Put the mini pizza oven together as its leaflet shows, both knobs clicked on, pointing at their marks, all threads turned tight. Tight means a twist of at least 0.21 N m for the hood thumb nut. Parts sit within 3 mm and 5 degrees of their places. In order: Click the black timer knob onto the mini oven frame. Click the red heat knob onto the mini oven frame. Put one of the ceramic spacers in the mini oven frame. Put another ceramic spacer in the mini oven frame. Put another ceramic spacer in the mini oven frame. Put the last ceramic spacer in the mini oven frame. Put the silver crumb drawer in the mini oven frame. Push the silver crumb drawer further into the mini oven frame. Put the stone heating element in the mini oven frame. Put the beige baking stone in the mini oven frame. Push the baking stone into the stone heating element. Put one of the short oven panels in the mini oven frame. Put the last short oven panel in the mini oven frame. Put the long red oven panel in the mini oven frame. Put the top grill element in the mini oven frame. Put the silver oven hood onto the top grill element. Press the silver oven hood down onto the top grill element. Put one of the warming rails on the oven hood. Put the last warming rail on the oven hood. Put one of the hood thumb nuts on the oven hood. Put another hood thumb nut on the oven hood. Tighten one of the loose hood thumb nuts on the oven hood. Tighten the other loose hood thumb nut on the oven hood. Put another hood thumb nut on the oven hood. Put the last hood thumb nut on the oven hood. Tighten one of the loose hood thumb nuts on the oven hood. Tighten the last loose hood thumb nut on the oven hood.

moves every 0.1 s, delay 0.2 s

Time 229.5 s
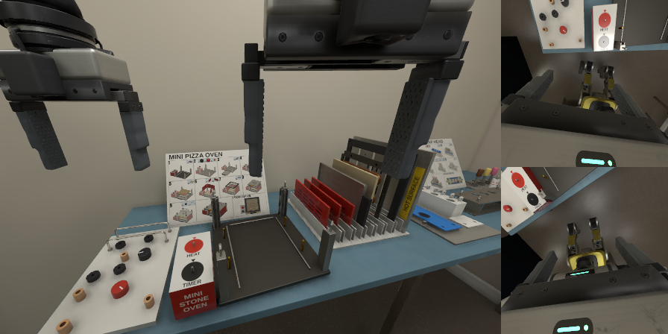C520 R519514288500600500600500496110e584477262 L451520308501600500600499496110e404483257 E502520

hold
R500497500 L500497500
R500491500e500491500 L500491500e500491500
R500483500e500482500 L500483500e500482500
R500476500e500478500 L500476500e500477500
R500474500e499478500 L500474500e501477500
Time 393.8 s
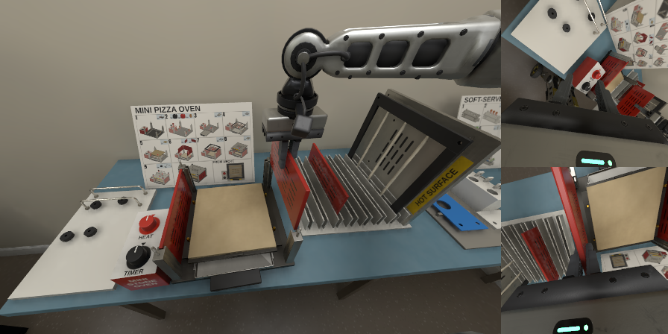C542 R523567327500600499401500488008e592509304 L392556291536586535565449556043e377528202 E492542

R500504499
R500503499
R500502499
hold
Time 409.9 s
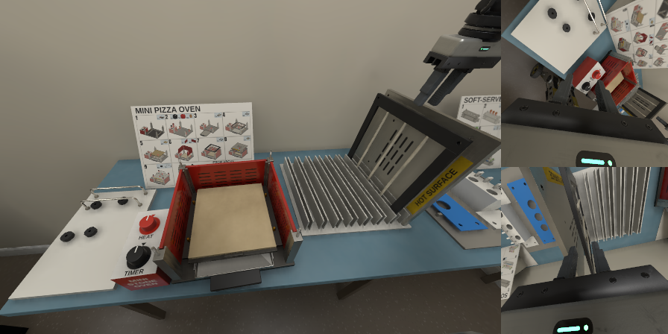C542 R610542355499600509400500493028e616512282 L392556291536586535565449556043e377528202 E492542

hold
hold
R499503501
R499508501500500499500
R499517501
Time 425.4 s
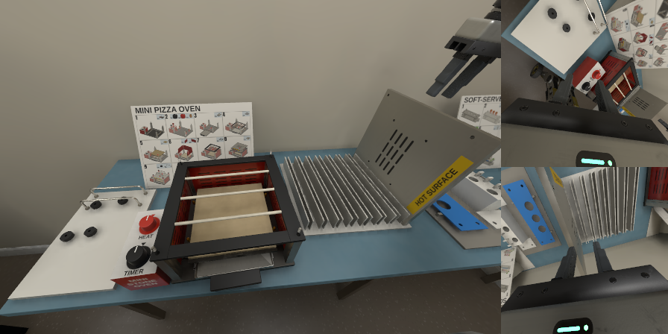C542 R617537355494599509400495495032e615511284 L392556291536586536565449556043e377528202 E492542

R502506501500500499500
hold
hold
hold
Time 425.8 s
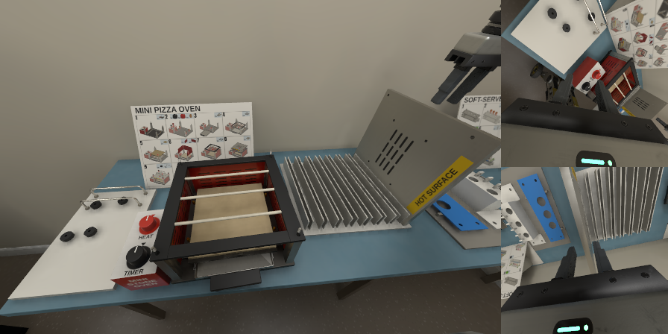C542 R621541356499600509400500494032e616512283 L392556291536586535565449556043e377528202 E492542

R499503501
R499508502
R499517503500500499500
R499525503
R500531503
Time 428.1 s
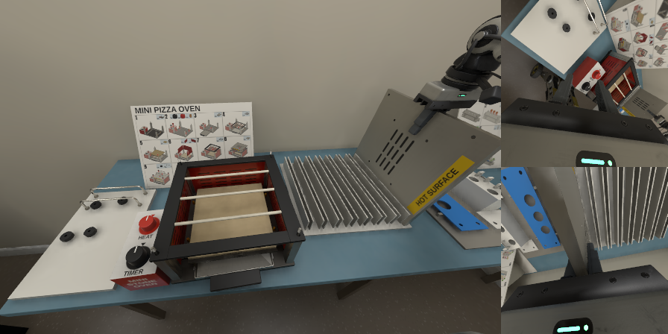C542 R621562358499600508400499493012e618519282 L391556291536586535565450557043e377528201 E492542

R494458499501500504500
R486465497501500511500
R478472495500499518500
R474479492499499522500e498496500
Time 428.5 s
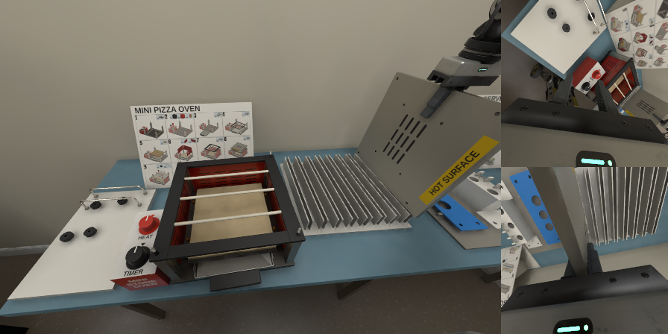C542 R618546357492599507401492493012e615514285 L391556291536586535565449557043e377528201 E492542

R471485490499500524500e503501497
R466488487499500525500e509508492
R463489484498499526500e511513488
R461489481497498528500e513515485
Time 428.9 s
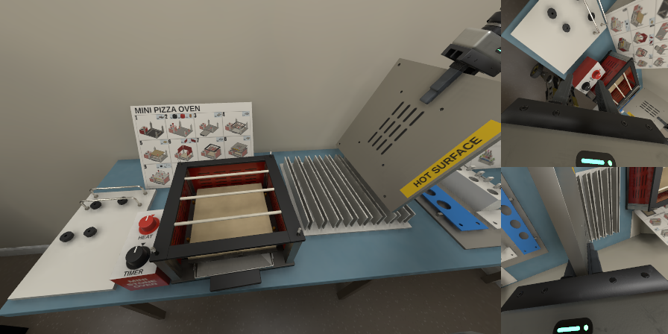C542 R606540354458591506409459493012e616515284 L392556291536586535565449557043e377528201 E492542

R460490478497498528500e515517481
R458492477498499526500
R456494477498499525500
R453497477498498523500
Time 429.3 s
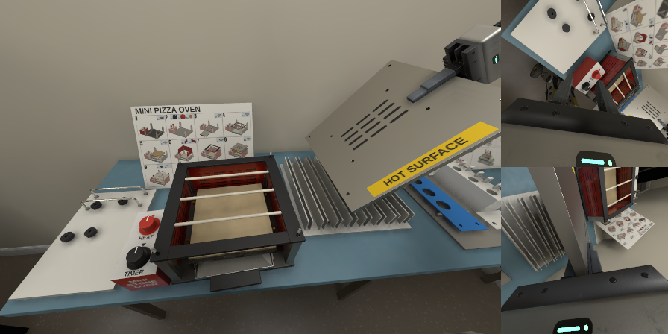C542 R591538346430571503429430494012e623523276 L392556291536586535565449557043e377528201 E492542

R451501477497498521500
R449504477497499520500
R448504477497499519500
R449505477497498518500
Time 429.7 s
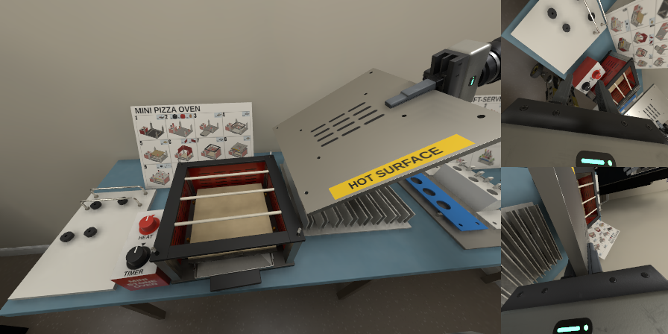C542 R570539337412548500452412495012e627529266 L392556291536586535565449557043e377528201 E492542

R449507477498498518500
R451511480498499517500
R454515484497499515500
R457520488498499512500
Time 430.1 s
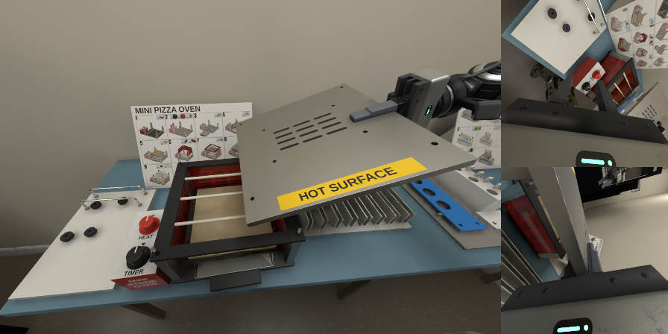C542 R548543329403526499474403496012e629532263 L392556291536586535565449557043e377528201 E492542

R458524491498499511500
R460525493498499510500e491504524 Le501500500
R461526493498499509500e487507528
R463526493499499508500e486512528
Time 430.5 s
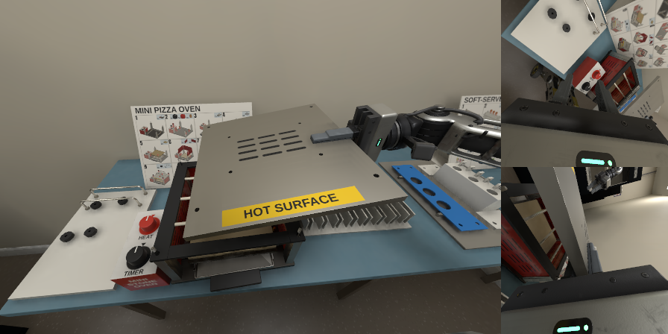C542 R529553325401512498488401499012e626534270 L392556291536586535565449557043e377528201 E492542

R466527493499499508500e485516527
R473527494499499507500e486516523
R480526495499499506500
R488522495
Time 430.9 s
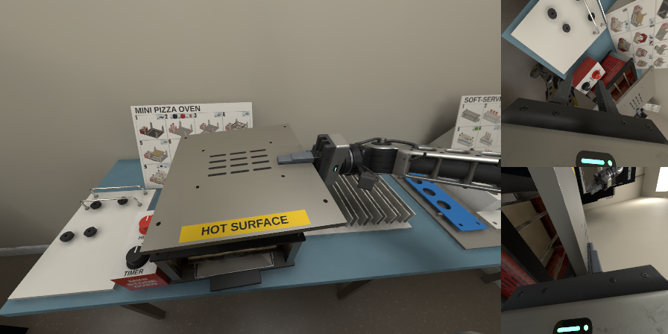C542 R514565323400505498495400499012e621539281 L392556291536586535565449557043e377528201 E492542

R494516496
R498509498
R499503498
R500499498
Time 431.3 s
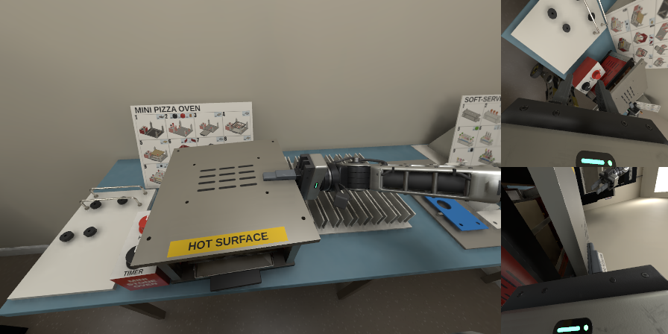C542 R510575322400504498496400500012e618543285 L392556291536586535565449557043e377528201 E492542

R500498499499499505500
R500497499
R500497499500500505500
R500496499
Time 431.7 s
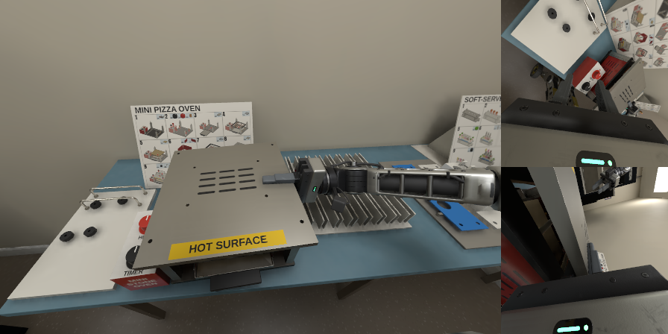C542 R510576322400502497498400500012e617544285 L392556291536586535565449556043e377528202 E492542

hold
hold
R500497499499500505500
hold
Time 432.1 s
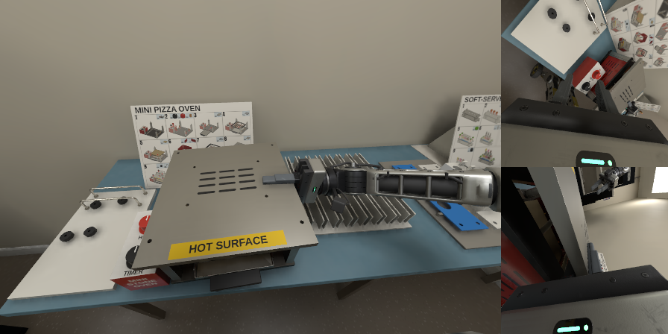C542 R510576322400502497498400500012e617544285 L392556291536586535565449557043e377528201 E492542

R499498498500500505500
R499500497
R499501496500499505500
R500502497
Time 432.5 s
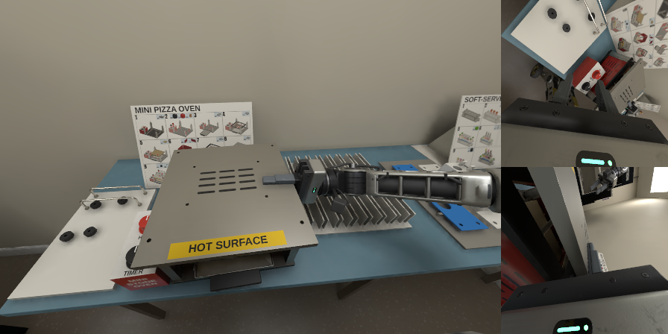C542 R510576322400500498500400500012e617545285 L392556291536586535565449557043e377528201 E492542

R500502499
R499501500
R499500499498501503500
R499499499497501501500
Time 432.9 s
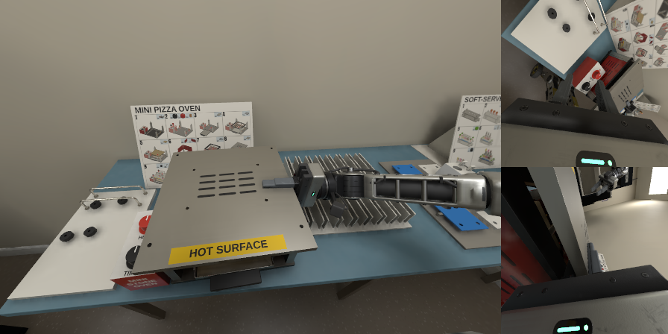C542 R510579321400499497501400500012e617546285 L392556291536586535565449557043e377528201 E492542

R499498500498502501500
R499498500499501502500
R499498500501501502500
R499498499502500502500
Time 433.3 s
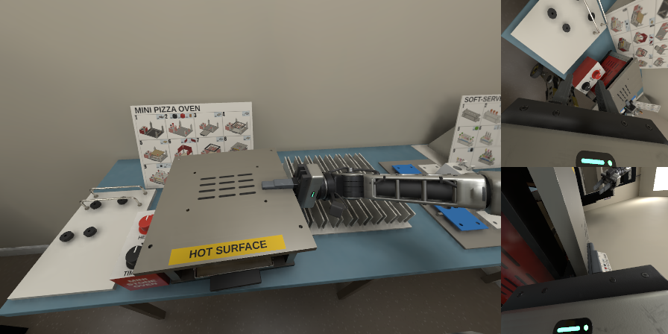C542 R510580321400502497498400503012e617546285 L392556291536586535565449557043e377528201 E492542

R499497499503500503500
R499497499
hold
R499497499500500503500
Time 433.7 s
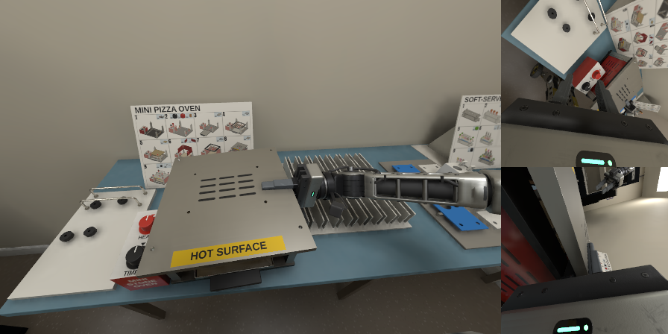C542 R510580321400504497496400500012e617545285 L392556291536586535565449557043e377528201 E492542

hold
hold
R500498500
hold
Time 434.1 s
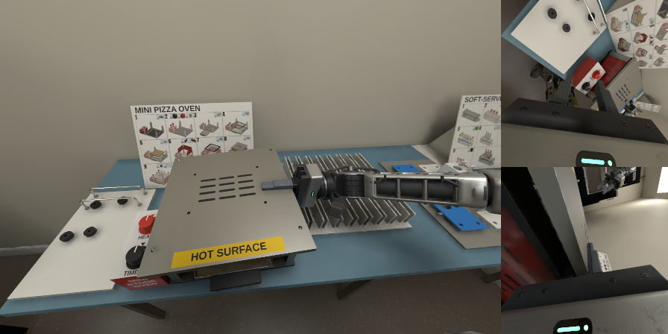C542 R509580321400505497495400499012e617545285 L392556291536586535565449557043e377528201 E492542

hold
hold
R500498500
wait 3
R500500500500500500510
R500500500500500500504
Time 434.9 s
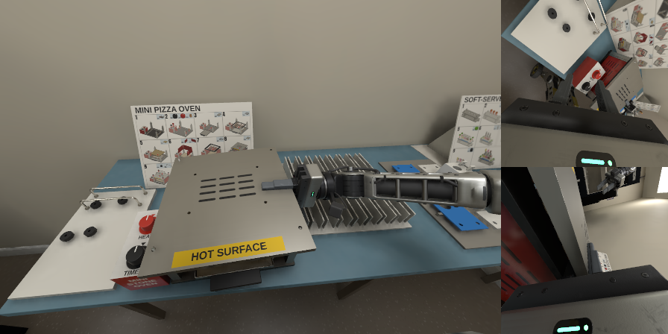C542 R510580321400505497495400499012e617545285 L392556291536586535565449556043e377528202 E492542

R502504500
R506502500
R510499500500500499500
R516499501
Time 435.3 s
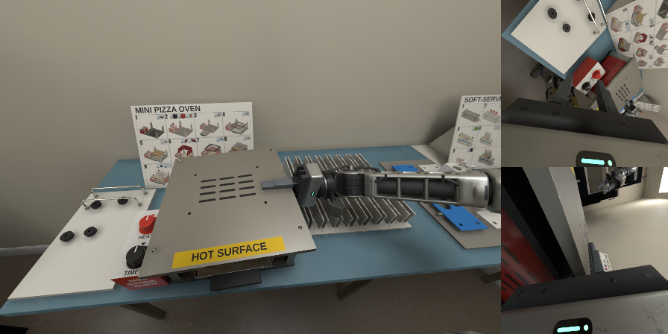C542 R510580321400505497495400499016e617545285 L392556291536586535565449557043e377528201 E492542

R519498502501501498500
R520498502500501497500
R518498501500500497500
R517499502
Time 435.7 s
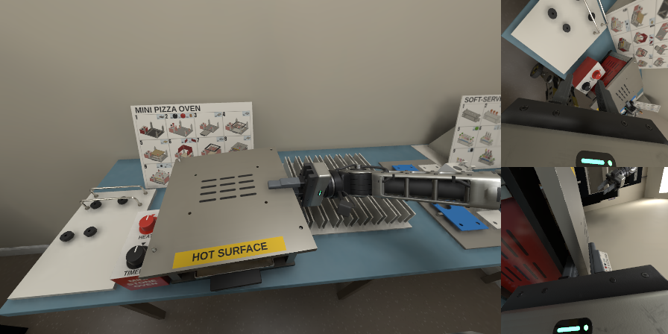C542 R516579321400507497493400499017e620542281 L392556291536586535565449557043e377528202 E492542

R514500501501500497507
R510499501501500494500
R506498501501500492500
R504498501501500490500
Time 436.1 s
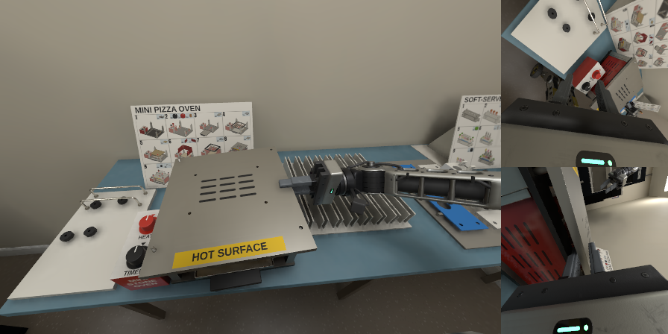C542 R522579322401512497488401498024e622540278 L392556291536586535565449556043e377528202 E492542

R504498501501500488500
R504497500502500487500
R504497500502500487500
R504498500501500489500
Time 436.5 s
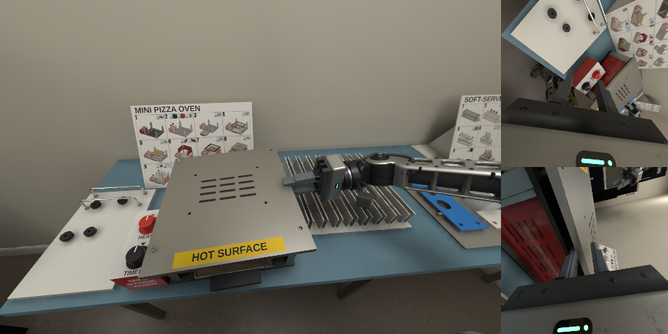C542 R523579322404528498473404497025e624536276 L392556291536586535565449556043e377528202 E492542

R503499501501500491500
R502499503
R500498505
hold
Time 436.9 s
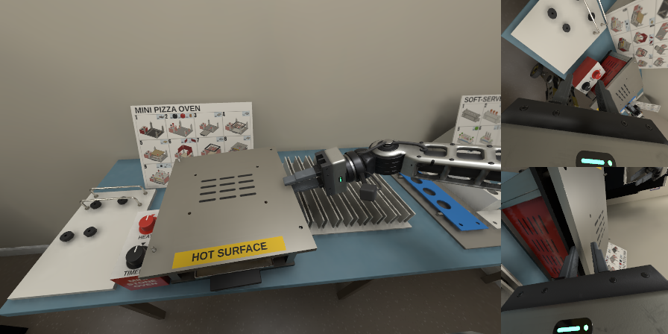C542 R525579323409542498458409495025e624533276 L392556291536586535565449556043e377528202 E492542

R499498501500500500500
R500498499
R501499498500500501503
R501502498
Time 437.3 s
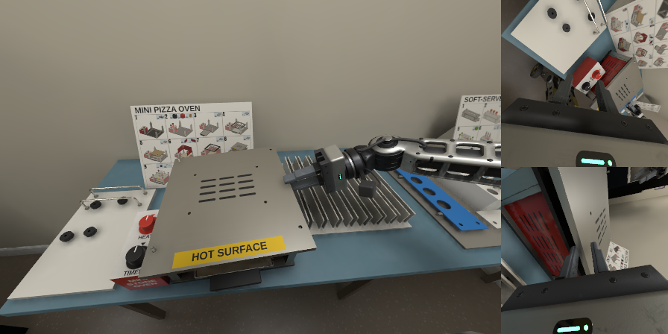C542 R525578323410543498457410495025e623533276 L392556291536586535565449556043e377528202 E492542

R501505499500500500505
R502507500
R505509500
R510506500
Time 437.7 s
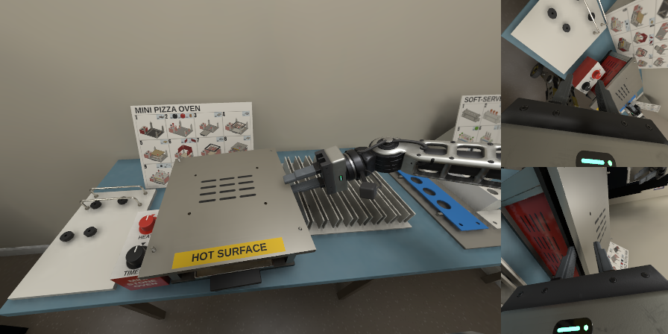C542 R525580323409542498458410495034e624533276 L392556291536586536565449556043e377528202 E492542

R515503500
R515501501
R513501501
hold
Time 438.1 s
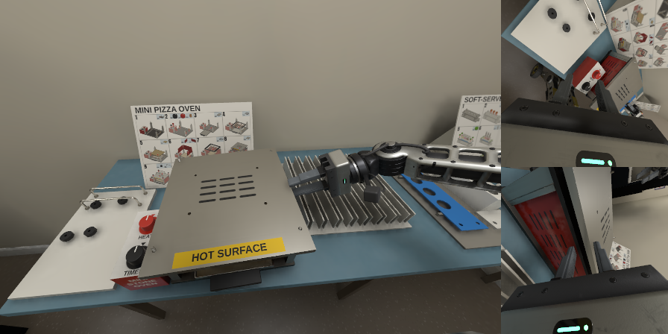C542 R530582323409542498458410495034e625534273 L392556291536586535565449556043e377528202 E492542

R502500500
hold
hold
hold
R499500500500500500496
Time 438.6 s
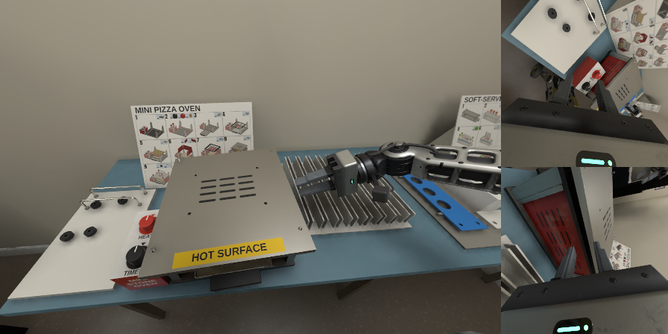C542 R533582323409542498458410495034e626534272 L392556291536586535565449556043e377528202 E492542

R496499500
R493498500
R491498501e497496508
R491498501
